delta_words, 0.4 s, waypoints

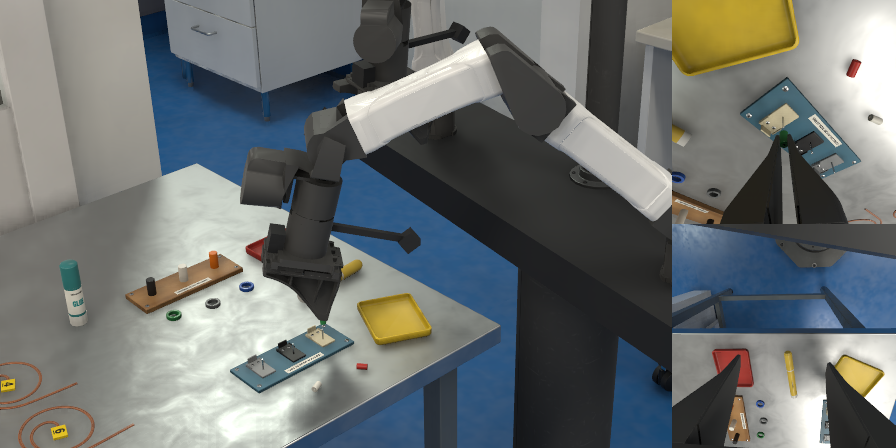R 72 648 1504, -8 100 3, 53 7 -84, 75. L -57 801 1255, -25 97 -2, 10 0 -99, 7. Camera 853, -2 47 88, 100 5 0

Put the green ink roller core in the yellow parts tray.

L up 5 tipaway 0 close 7
